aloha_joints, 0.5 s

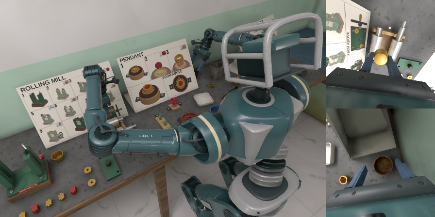R joints 108 27 -122 49 -35 76 -77, 621 -189 75, 2 48 -88, 100 -4 0, 80. L joints 129 69 -116 87 -77 101 -73, 444 446 136, 1 0 -100, -100 0 -1, 37. Torso joints 249. Base. Camera -286 526 748, 66 -34 -67, -50 -87 -6
[2.255, 1.200, -2.021, 1.525, -1.350, 1.767, -1.281, 0.34, 1.882, 0.468, -2.123, 0.852, -0.608, 1.322, -1.340, 0.73, 0.249, 0.000, 0.000, 0.000]

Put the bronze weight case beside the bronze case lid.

[2.301, 1.039, -1.980, 1.715, -1.190, 1.752, -0.938, 0.25, 1.861, 0.469, -2.117, 0.841, -0.599, 1.299, -1.326, 0.73, 0.249, 0.000, 0.000, 0.000]
